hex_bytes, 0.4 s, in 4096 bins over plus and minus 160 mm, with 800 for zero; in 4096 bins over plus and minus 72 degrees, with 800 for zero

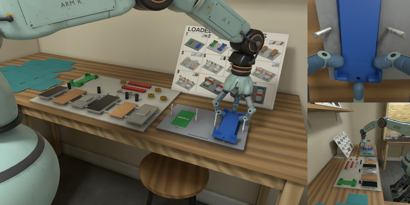R 277 392 747, -1 100 -1, -58 0 82, 49, tips 0 -34 136, 29 17 134, -26 15 132. Base. Camera 424, 1 42 91, 100 -3 0

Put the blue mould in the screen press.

7F481D81C85C80D7E7C35800800800800800800800800800800800800
